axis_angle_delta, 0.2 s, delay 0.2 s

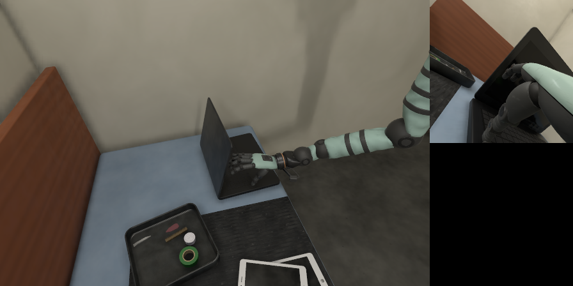R 488 177 72, 62 35 -70, 61 34 71, 96, tips 15 -8 124, 27 113 117, 5 120 114, -18 125 109, -44 119 89. Base. Camera 246 802 828, 38 -66 -65, -90 -42 -9

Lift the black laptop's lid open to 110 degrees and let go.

position: 0.2 -0.1 0.5; rotation: 0.36 -0.93 0.03 0.8; thumb: 0.0 -2.4 -1.1; index: 0.1 1.1 -0.5; middle: 0.0 0.4 0.0; ring: 0.0 -0.1 0.1; little: 0.0 -0.1 0.1
base: 0.0 0.0 0.0
